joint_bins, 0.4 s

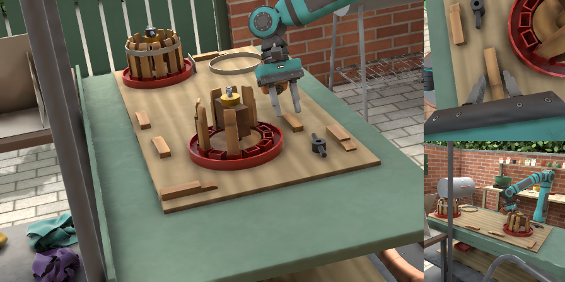R joints 5 -9 120 27 82 60, 512 57 43, -14 46 -87, 95 30 0, 40. Base. Camera 521 1639 711, 11 -90 -42, -99 -6 -12

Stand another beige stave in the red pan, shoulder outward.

128 129 130 128 126 127 92 128 128 128
